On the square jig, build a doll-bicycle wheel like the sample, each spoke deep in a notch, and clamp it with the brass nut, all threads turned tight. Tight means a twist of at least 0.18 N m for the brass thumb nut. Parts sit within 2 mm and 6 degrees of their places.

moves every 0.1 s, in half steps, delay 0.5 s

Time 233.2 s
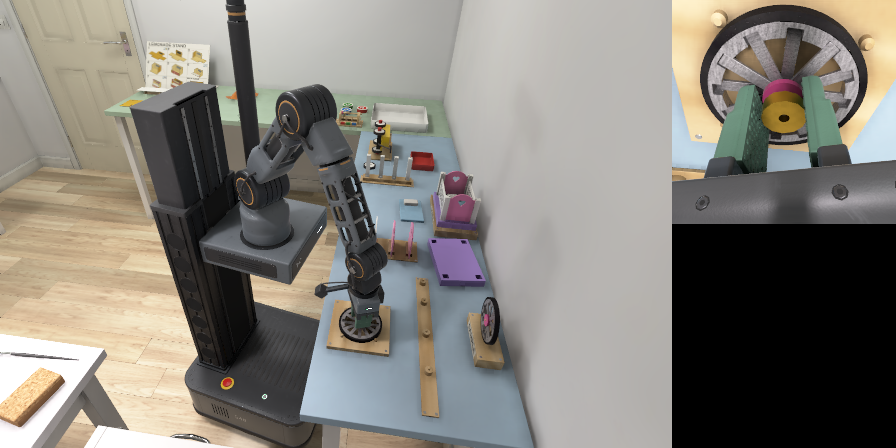C537 R522688403500600500501500600026e489567436

R502500499500612500500
R502500499500614500500
R502500499500612500500
R502500499500610500500
R502500499500612500500
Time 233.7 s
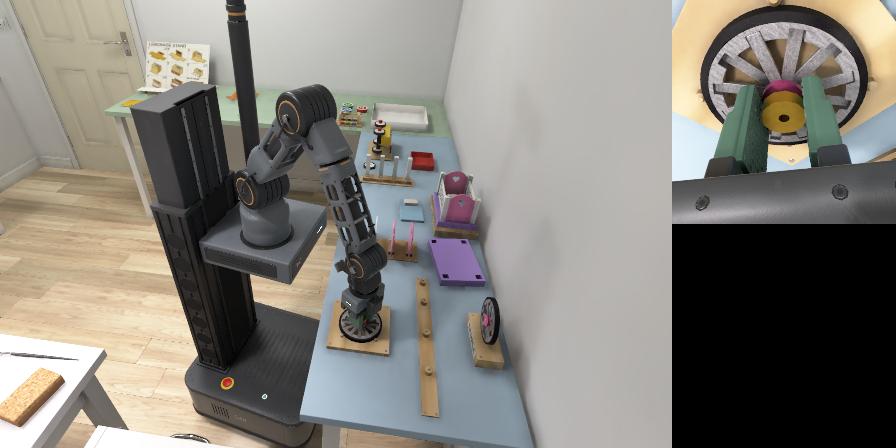C537 R522688403501600500586499551026e489567436

R502500499500614500500
R500500500500612500500
R500500500500614500500
R500500500500612500500
R500500500500614500500
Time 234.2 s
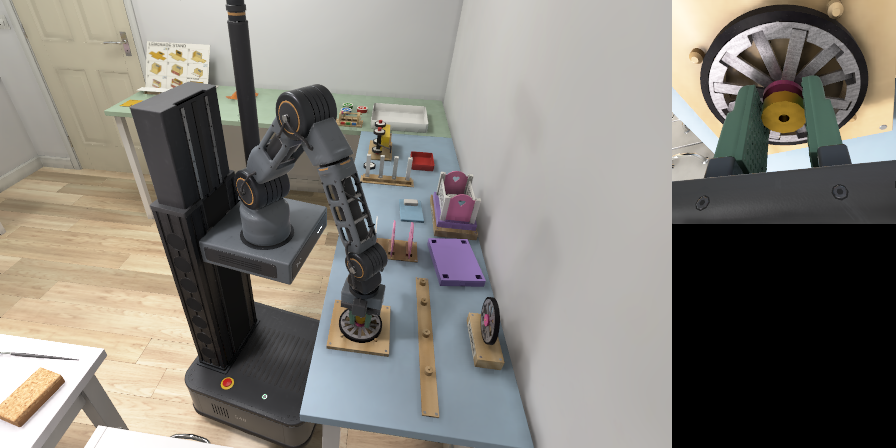C537 R522688403501600500588500453026e489567436

R500498500500612500500
R500498500500606500500
R500498500500568500500
hold
hold
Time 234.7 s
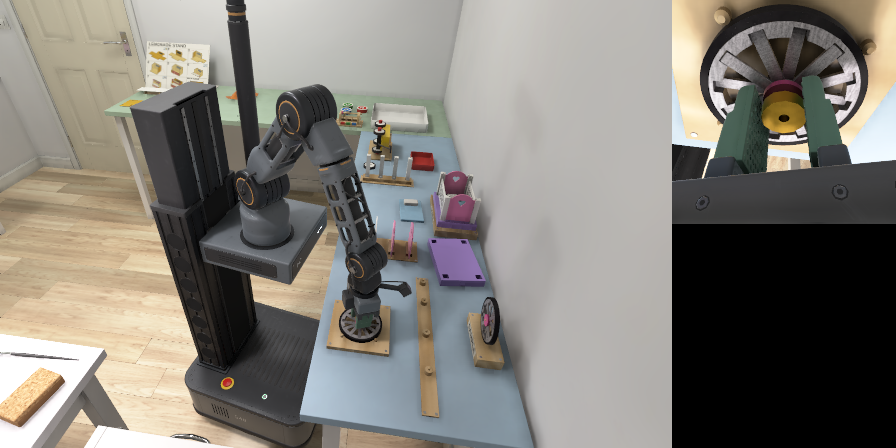C537 R522688403500600500505500400026e489567436

hold
hold
hold
hold
hold
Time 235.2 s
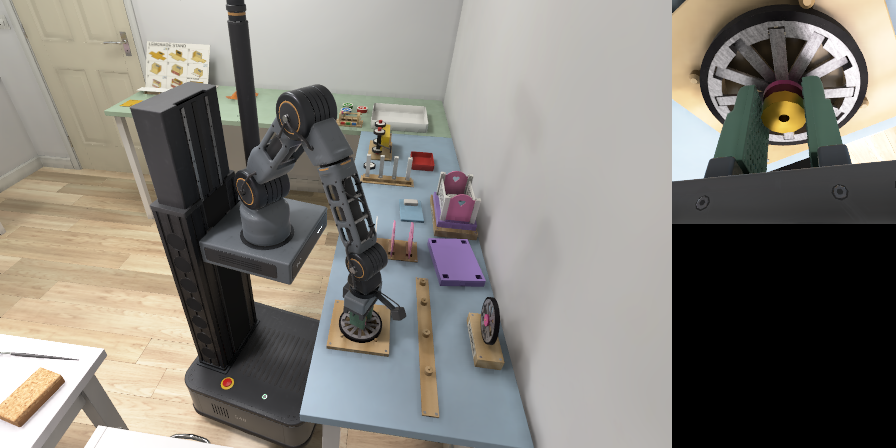C537 R522688403500600500448500415026e489567436

R500496500500498500510
R500496500500490500507
R500496500500452500500
R500498500500412500500
R500500500500392500500
R500500500500388500500
R500500500500390500500
R500502500501388502500
R500500500501388502500
R501500502500388500500
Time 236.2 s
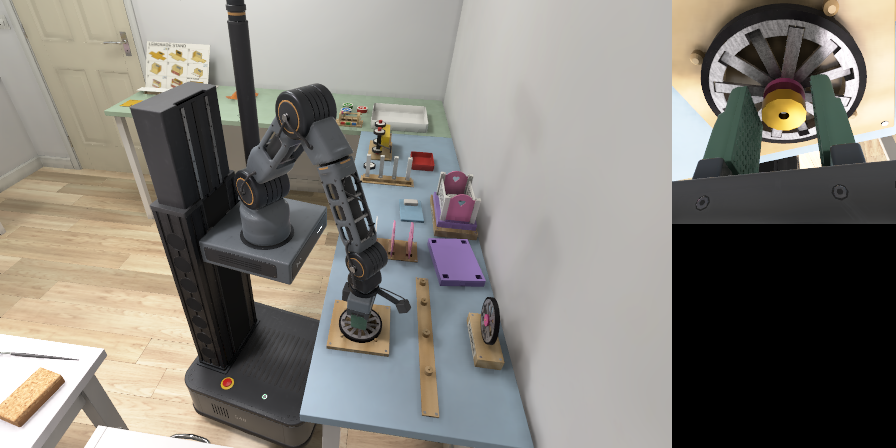C537 R522687403501600500489500401033e489566436

R500500500500388500500
R500500500500386500500
R500500500500388500500
R500500500500388500500
R500500500500388500500
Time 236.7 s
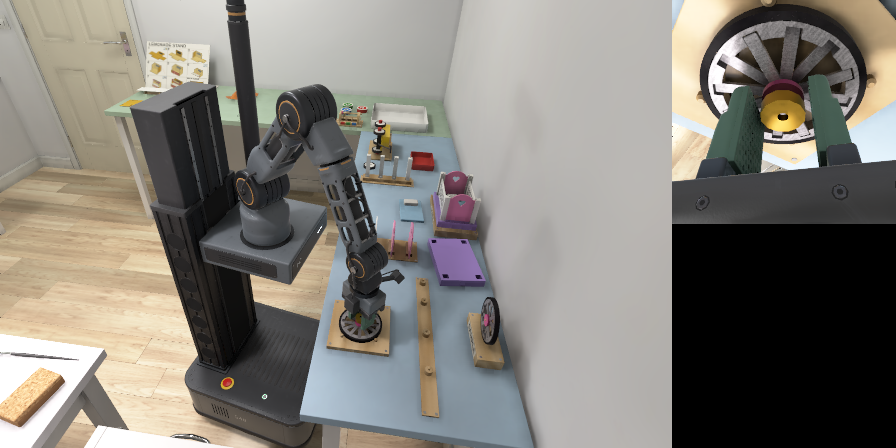C537 R522687403500600500579500438033e489567436

R500500500500388500500
R500500500500388500500
R500500500500388500500
R500500500500388500500
R500500500500386500500
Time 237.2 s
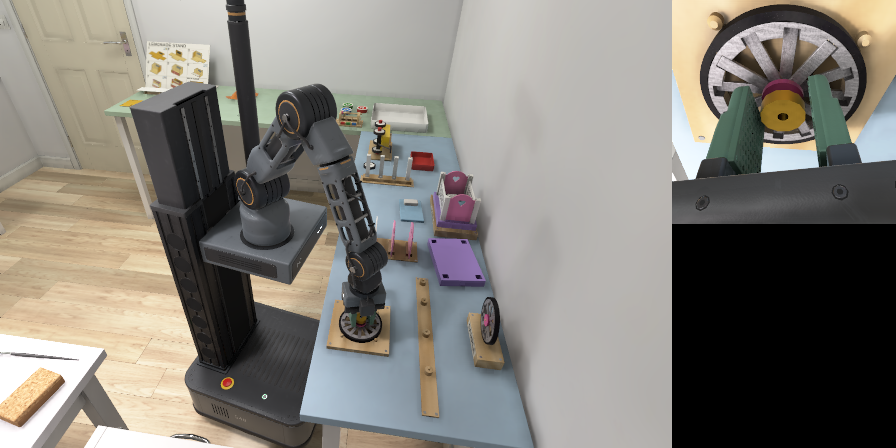C537 R522687403501600500593500536033e489567436

R500500500501388502500
R500500500500386500500
R500500500500388500500
R500498500500390500500
R500498500500388500500
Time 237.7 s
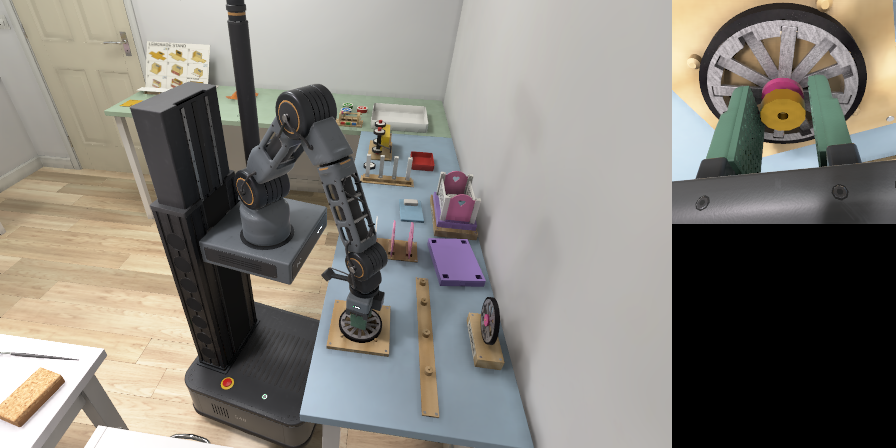C537 R522687403501600500518500598033e489567436

R500500500500386500500
R500500500500390500500
R500500500500388500500
R500500500500388500500
R500500500500394500484
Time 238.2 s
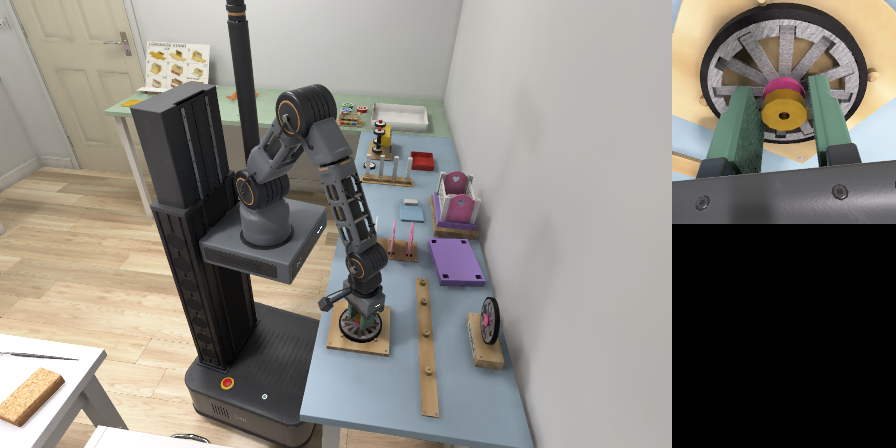C537 R522687403500600500432500574033e489567436

R500500500500434500500
R500500500500486500500
R500500500500544500500
R500500500500588500500
R500500500500608500500
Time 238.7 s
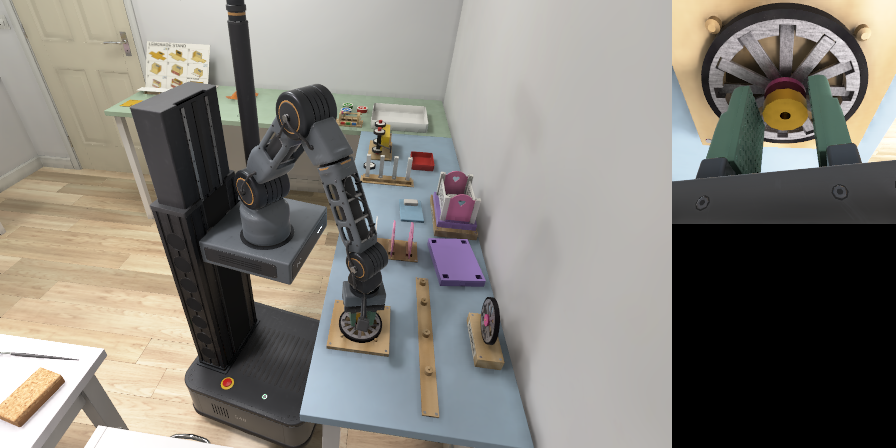C537 R522687403500600500405500470033e489567436

R500500500500612500500
R500500500500612500500
R503500501500612500500
R503500501500612500500
R503500501500612500500
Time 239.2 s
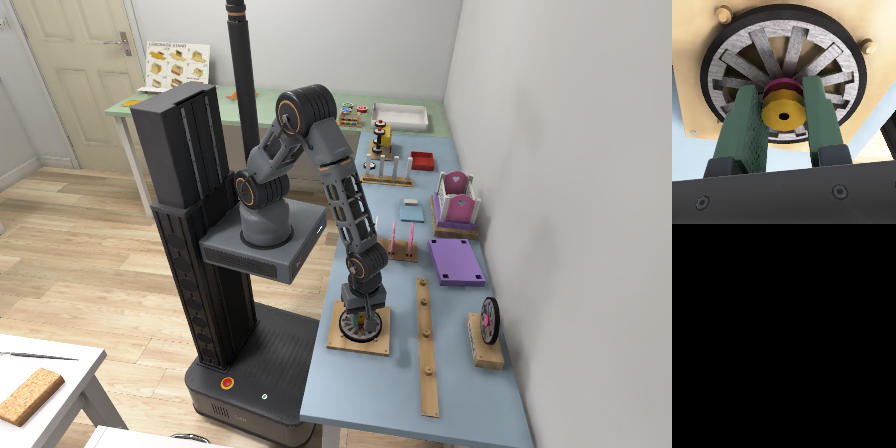C537 R522687403500600500400500493027e489567436

R502500499500612500500
R502500499500614500500
R502500499500612500500
R502500499500612500500
R502500499498614501500
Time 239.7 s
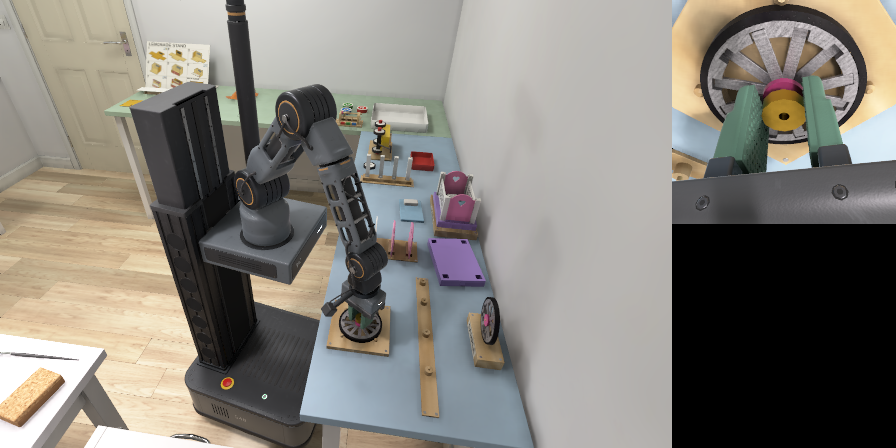C537 R522687403500600501435500576027e489567436

R502500499498614501500
R502500499500612500500
R502500499500612500500
R502500499500614500500
R502500499500612500500
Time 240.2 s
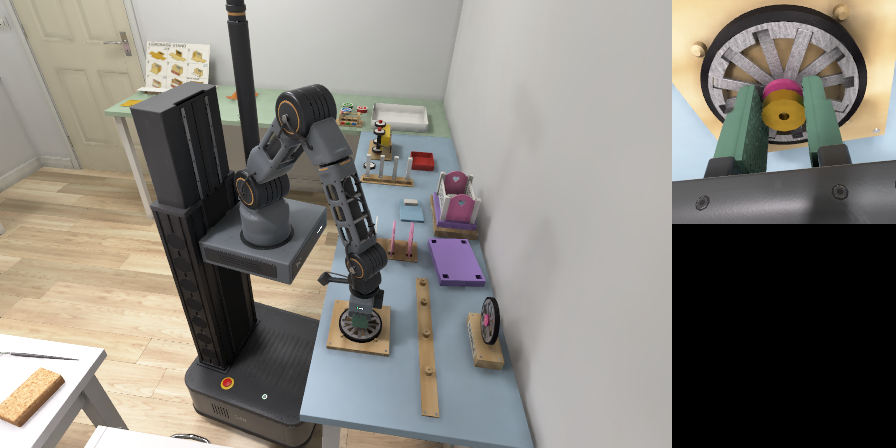C537 R522687403500600501530499595027e489567436

R502498499500612500500
R502498499498612501500
R502498499498614501500
R502498499500614500500
R502498499499612498500
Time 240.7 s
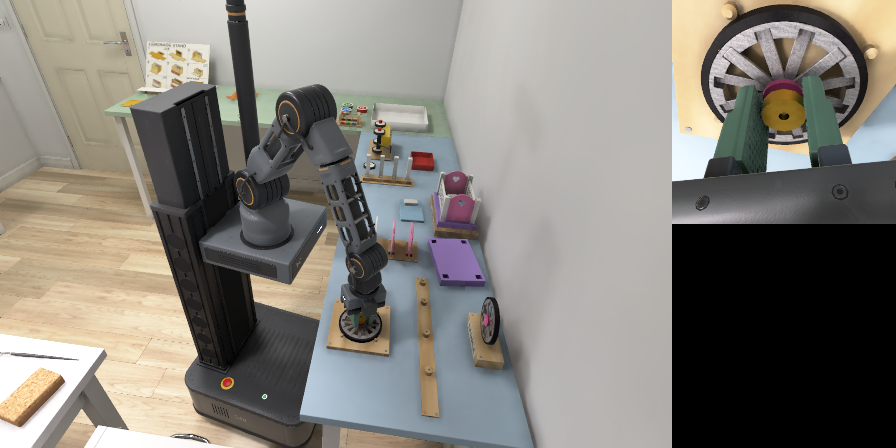C537 R522687403500600500599500512027e489567436

R502498499499614498500
R500498500500612500500
R500498500500610500500
R500498500500612500500
R500498500500606500500
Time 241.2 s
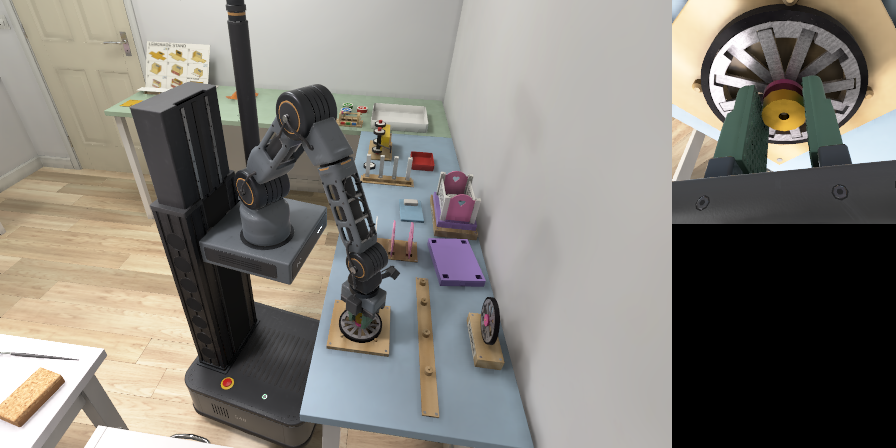C537 R522687403500600500562500422027e489567436

R500498500500566500500
R500498500500526500500
hold
hold
R500498500500498500510
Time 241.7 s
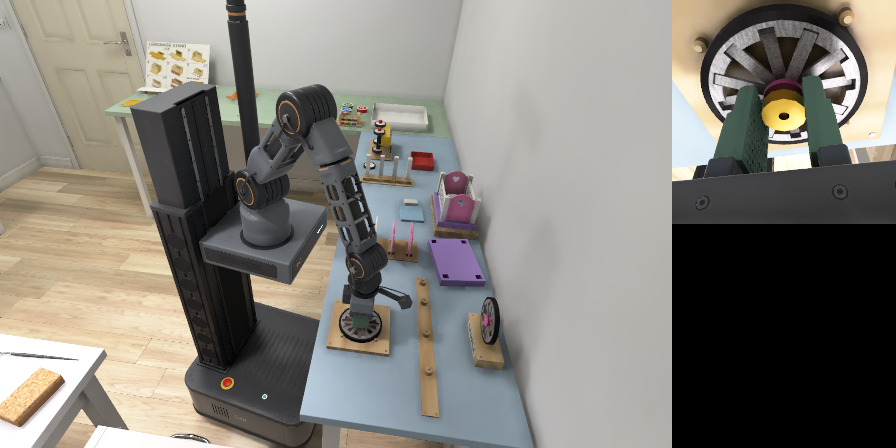C537 R522687403500600500475500403027e489567436

R500498500500488500506
R500498500500450500500
R500498500500412500500
R500500500500392500500
R501500502500388500500
R500500500500386500500
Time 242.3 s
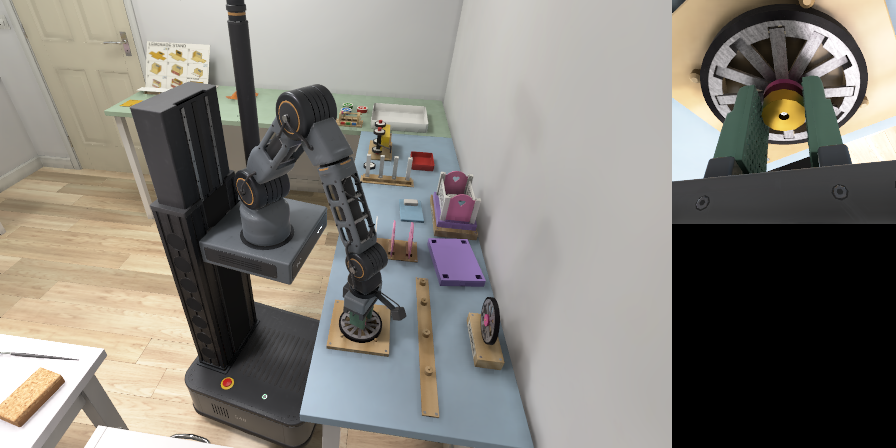C537 R522687403500600500448500415027e489567436

R500500500500386500500
R500500500500386500500
R500500500500386500500
R500500500500386500500
R500500500500384500500
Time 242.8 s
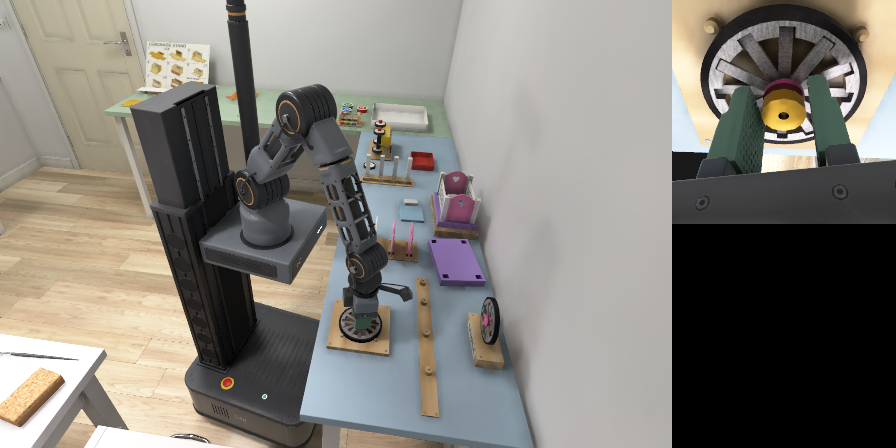C537 R522687403500600500520500402033e489567436

R500500500500386500500
R500500500500386500500
R500500500500386500500
R500500500500386500500
R500500500500386500500
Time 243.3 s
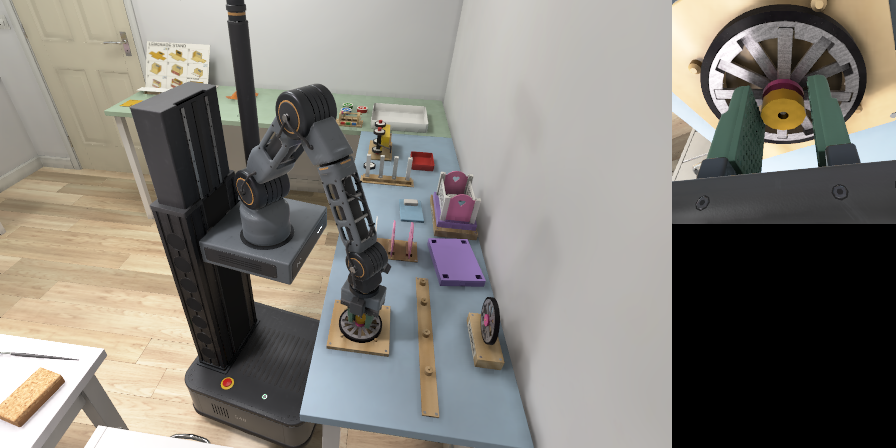C537 R522687403500600500595500468033e489567436

R500500500500386500500
R500500500500386500500
R500500500500386500500
R500500500500386500500
R500500500500386500500
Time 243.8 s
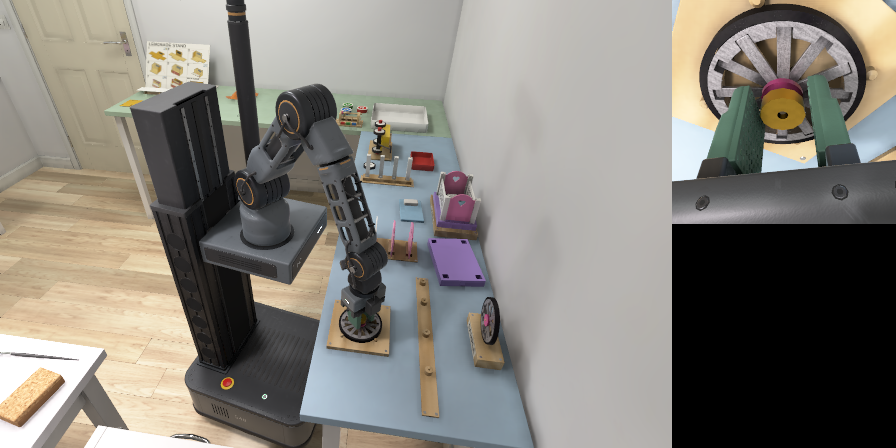C537 R522687403501600500568499573033e489567436

R500500500500386500500
R500500500500386500500
R500500500500386500500
R500500500500388500500
R500500500500388500500
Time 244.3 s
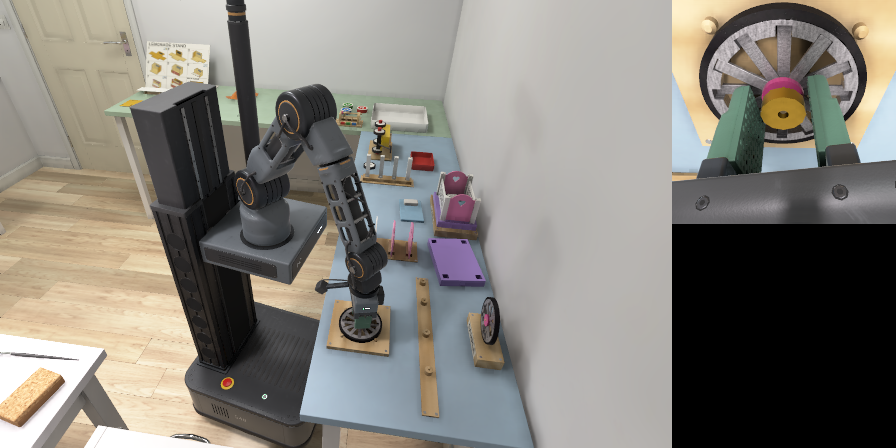C537 R522687403501600500471500596033e489567436

R500498500500386500500
R500498500500384500500
R500500500500394500484
R500500500500434500500
R500500500499486498500
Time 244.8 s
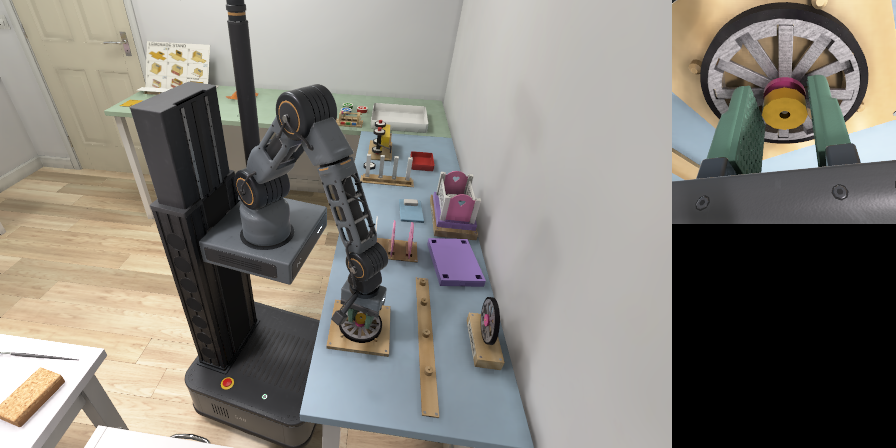C537 R522687403500600501403500524033e489567436

R500500500499544498500
R500500500500590500500
R500500500500612500500
R500500500500614500500
R502500499500614500500
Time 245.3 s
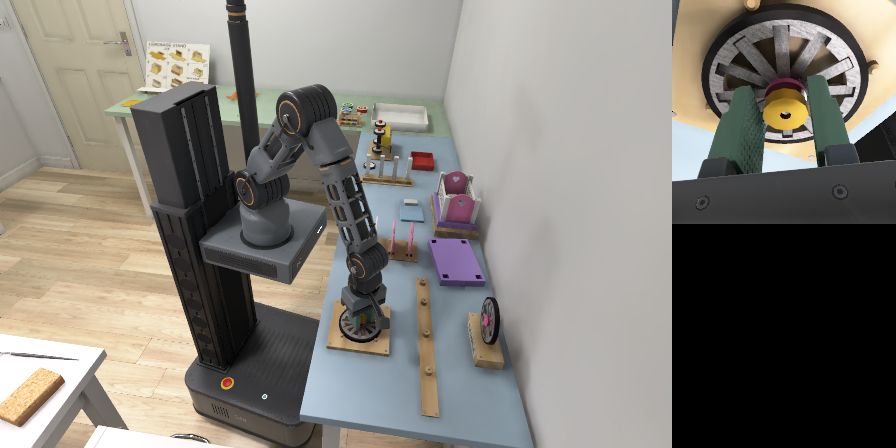C537 R522687403500600500415500447029e489567436

R502500499500614500500
R502500499500616500500
R502500499500616500500
R502500499500614500500
R502500499500612500500
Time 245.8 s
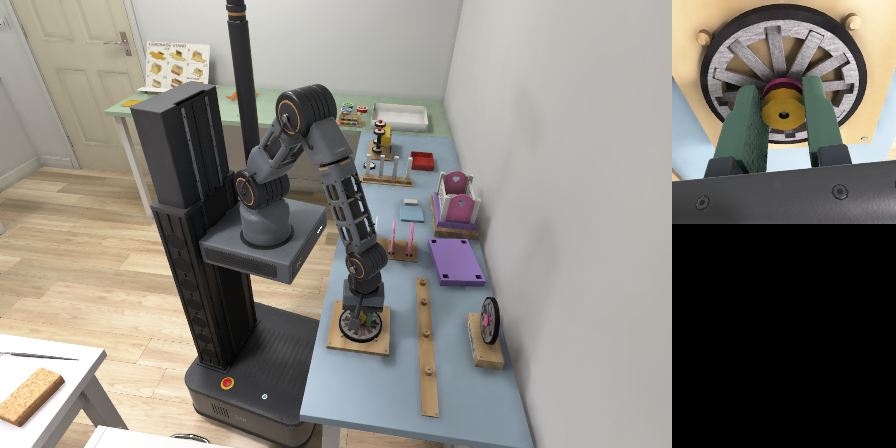C537 R522687403500600500404500527027e489567436

R502500499500614500500
R502500499500616500500
R502500499500616500500
R502498499500614500500
R502498499500614500500
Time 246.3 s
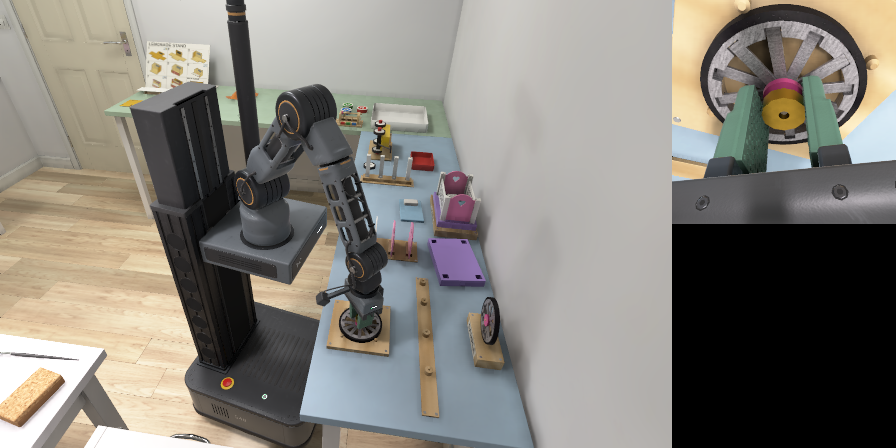C537 R522687403500600500465500594027e489567436

R502498499500614500500
R502498499500612500500
R502498499498616501500
R502498499498614501500
R502498499500614500500
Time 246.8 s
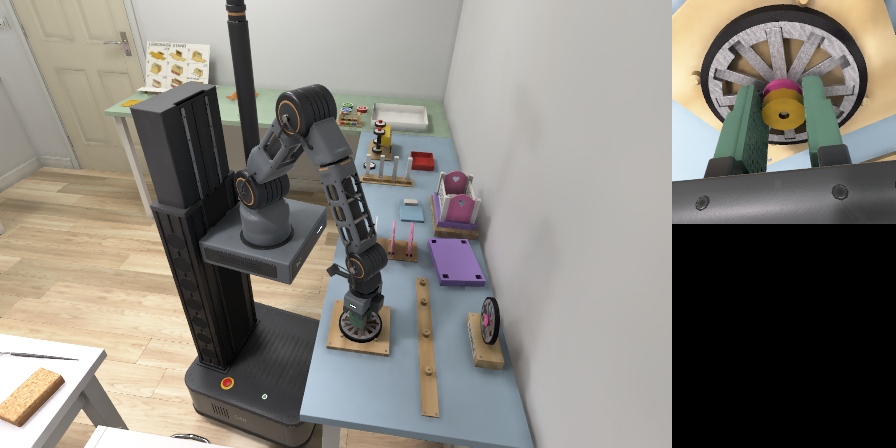C537 R522687403500600500571499570027e489567436

R502498499500612500500
R502498499500614500500
R502498499500614500500
R502498499500616500500
R502498499500616500500
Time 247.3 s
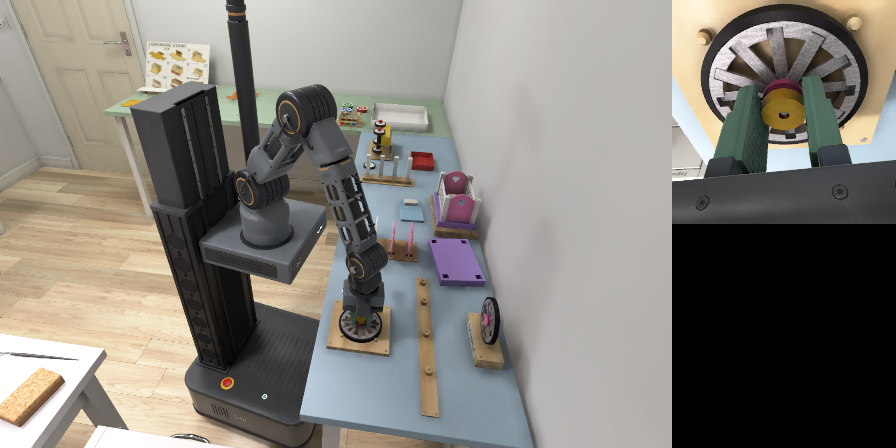C537 R522687403500600500597500474027e489567436

R502498499500614500500
R502498499498614501500
R502498499498608501500
R502498499500568500500
R502498499499526498500
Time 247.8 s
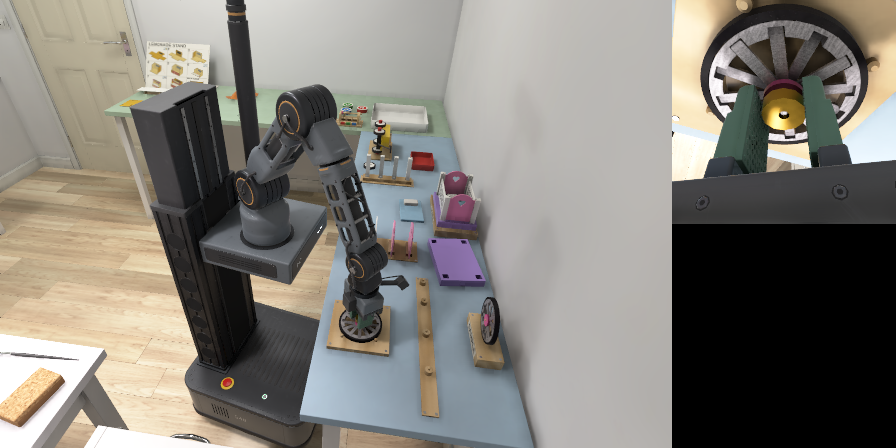C537 R522687403500600500537500407027e489567436

hold
R500498500500500500500
hold
hold
R502498499500498500510
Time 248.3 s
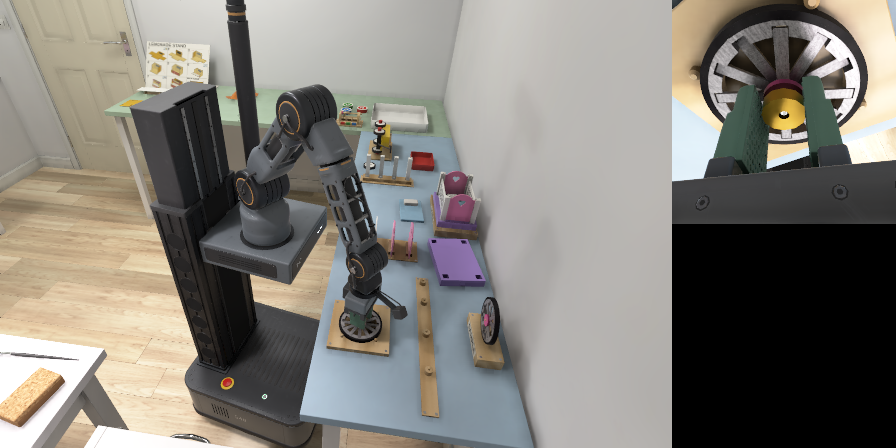C537 R522687403500600500448500415027e489567436

R502498499500488500506
R502498499500450500500
R500498500500412500500
R500498500500392500500
R499500503500386500500
R501500502500386500500
R500500500500386500500
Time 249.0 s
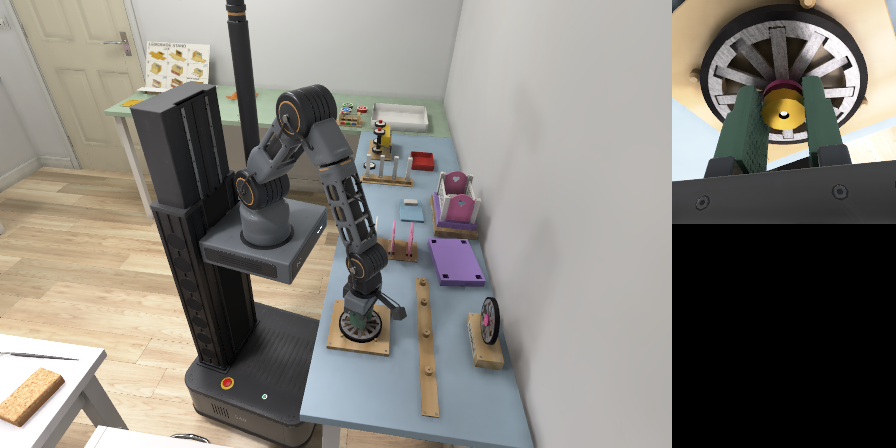C537 R522687403500600500454500411026e489567436

R499500498500388500500
R500500500502386499500
R500500500500386500500
R500500500500386500500
R500500500500386500500
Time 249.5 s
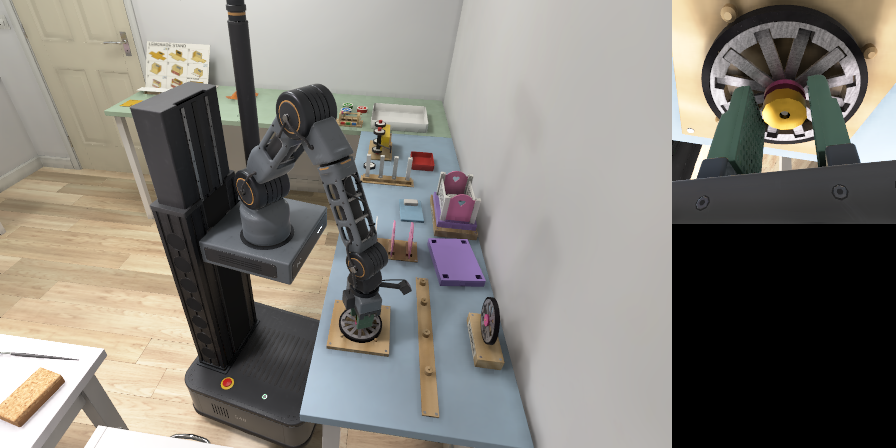C537 R522687403500600500540500409033e489567436

R500500500500388500500
R500500500500386500500
R500500500500388500500
R500500500500388500500
R500500500500386500500
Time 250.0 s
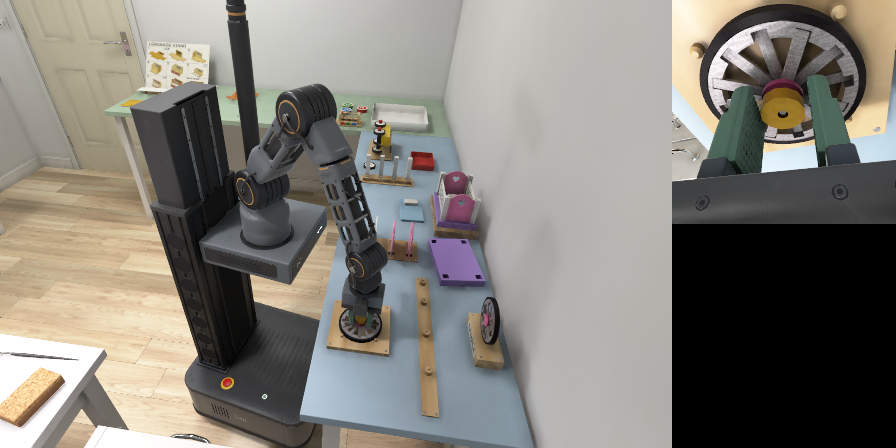C537 R522687403501600500600499498033e489567436

R500500500500386500500
R500500500500394500500
R500500500500432500500
R500500500498474501500
hold
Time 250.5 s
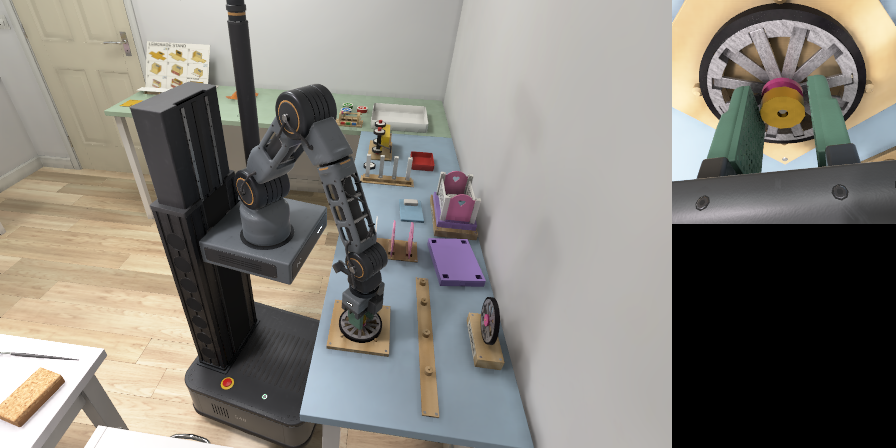C537 R522687403501600500561499579033e489567436

R500500500500500500481
hold
hold
hold
hold
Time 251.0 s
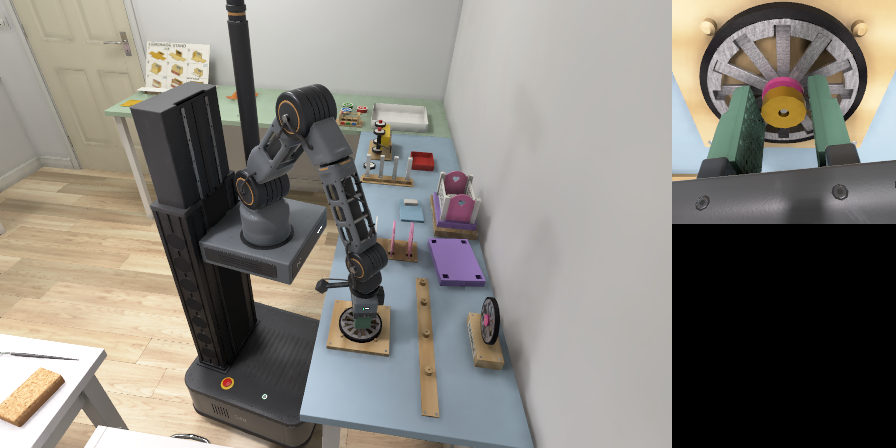C537 R522687403500600500494500600033e489567436

hold
hold
hold
hold
hold
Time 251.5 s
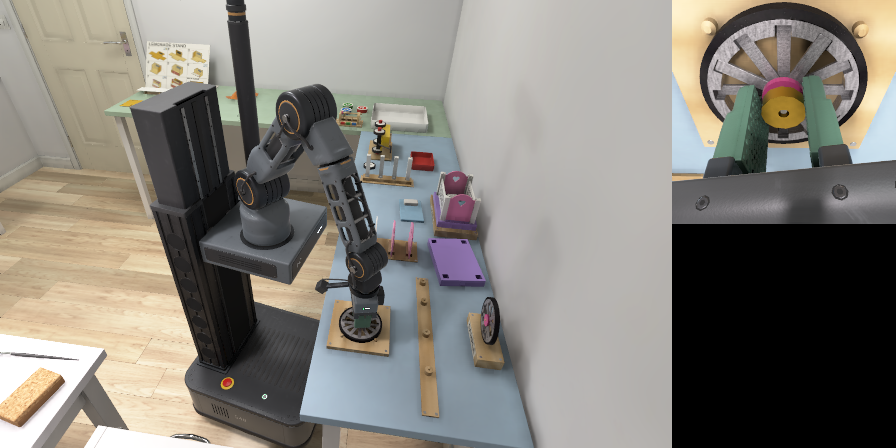C537 R522687403501600500494500600027e489567436

R500502500500544500500
R500502500500588500500
R500502500500606500500
R500502500500606500500
R500500500500608500500
R500500500500608500500
R501500502500608500500
R501500502500606500500
R501500502500606500500
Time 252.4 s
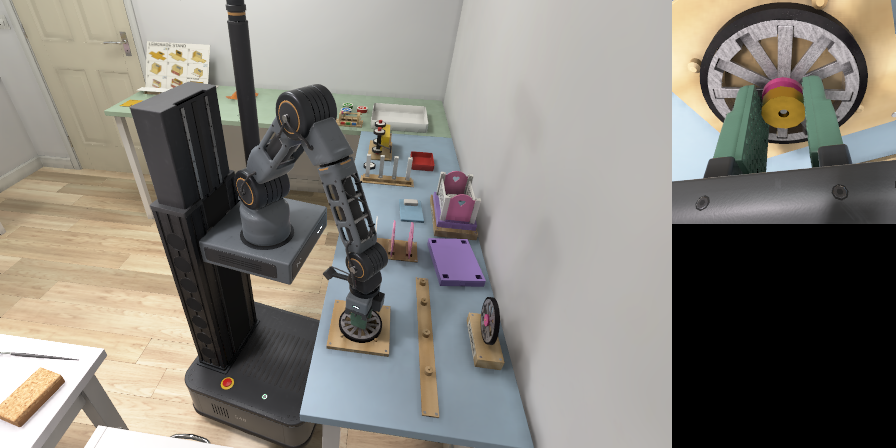C537 R522687403501600500559500581027e489567436

R501500502500608500500
R501500502500608500500
R501500502500608500500
R502500499500608500500
R502500499500600500500
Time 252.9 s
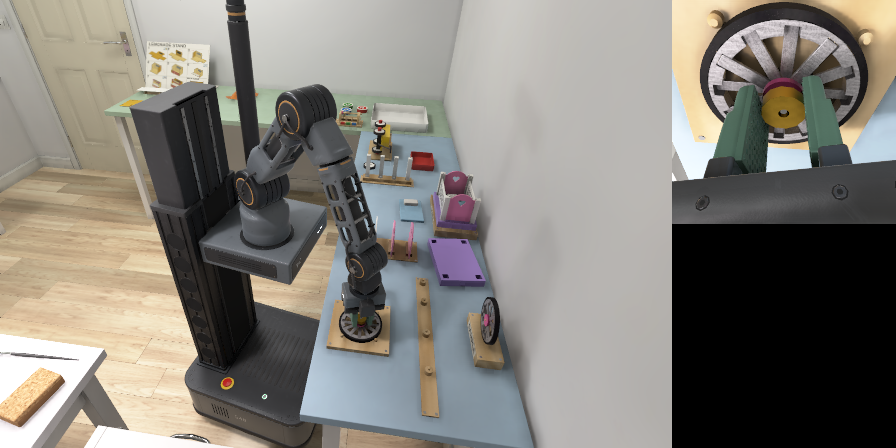C537 R522687403500600500600500496027e489567436

R502500499500564500500
R500500500500526500500
hold
hold
R500500500500540500500
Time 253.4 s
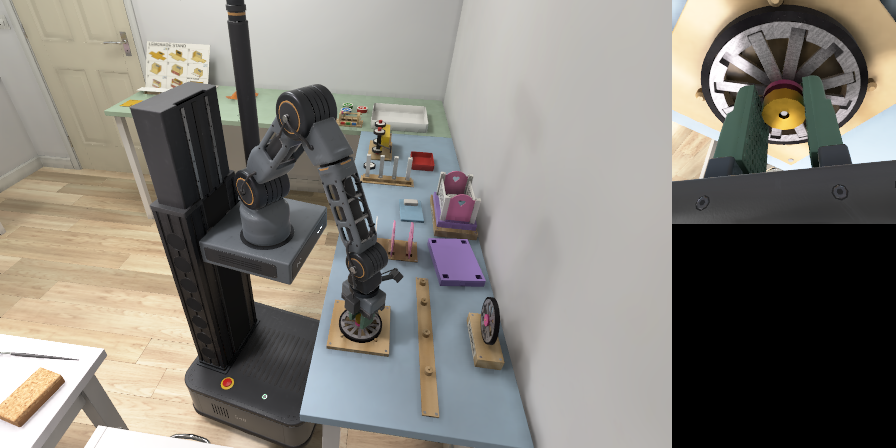C537 R522687403500600500555500416028e489567436

R500500500500572500500
R500500500500556500500
R500500500500520500500
hold
hold
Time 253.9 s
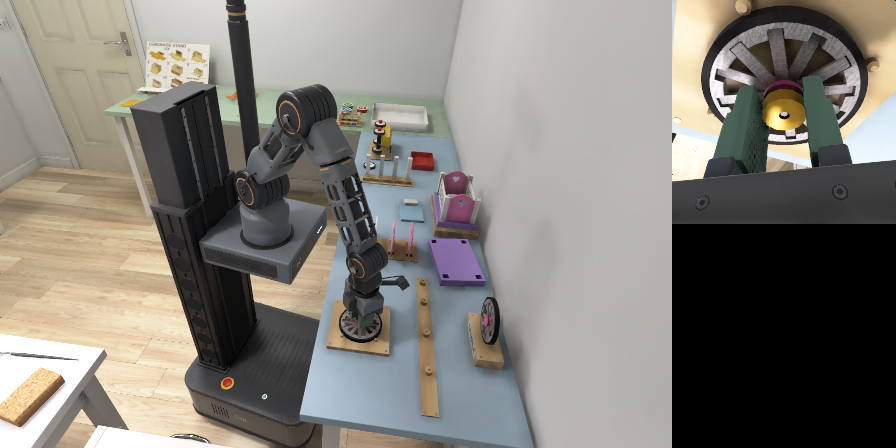C537 R522687403500600500536500407027e489567436

R500500500500540500500
R500500500500574500500
R500500500500558500500
hold
hold
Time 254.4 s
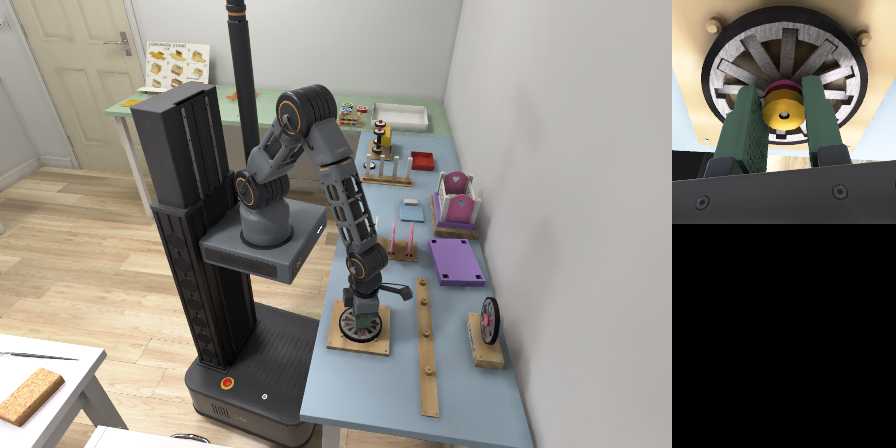C537 R522687403500600500513500401026e489567436

hold
R500500500500500500510
R500500500500500500507
hold
hold
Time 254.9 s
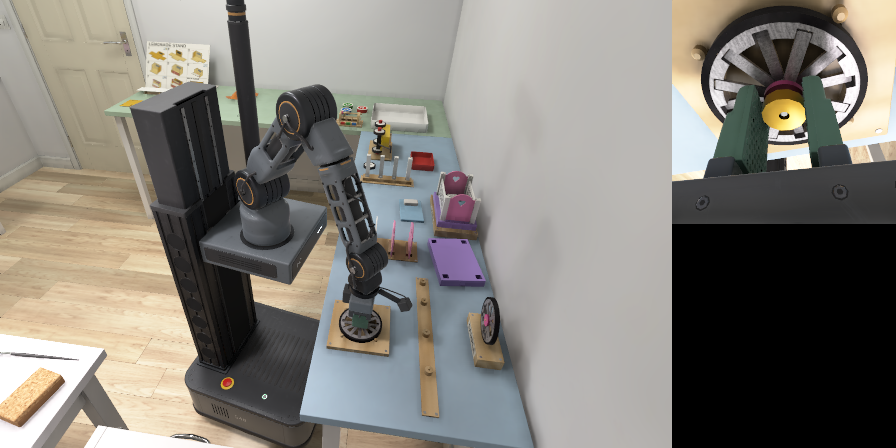C537 R522687403500600500477500403027e489567436

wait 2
R500488500500500500526
R498468501
R498444501
R500422500
R500418500
R500430500
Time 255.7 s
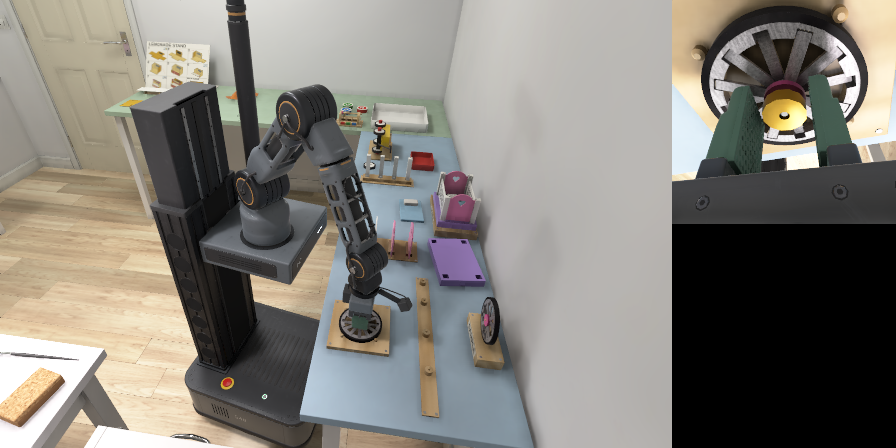C537 R522687403500600500477500403034e488566436

R500456500
R500480500
hold
hold
hold
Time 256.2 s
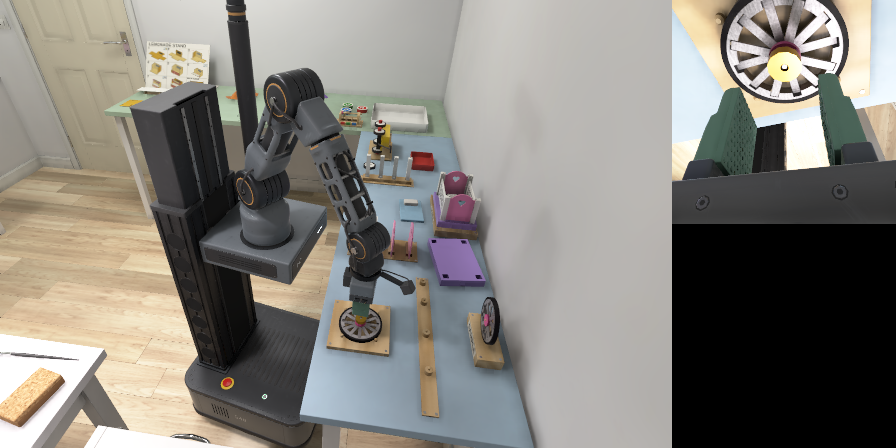C537 R522672403501600500477500403049e481560444

hold
hold
hold
hold
hold
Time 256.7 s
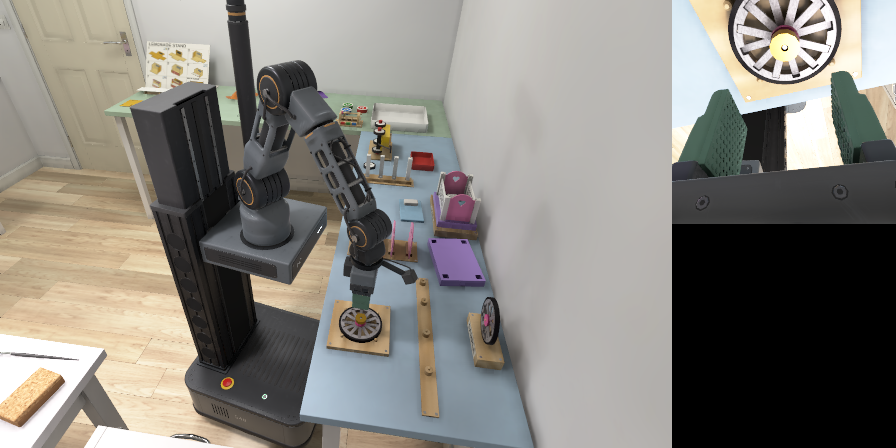C537 R522666403501600500477500403060e478558446

hold
hold
hold
hold
hold
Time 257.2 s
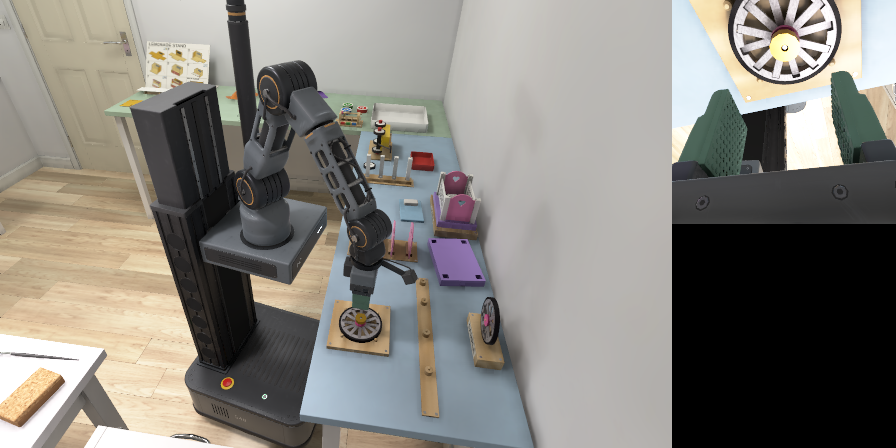C537 R522666403500600500477501403060e478558446

done
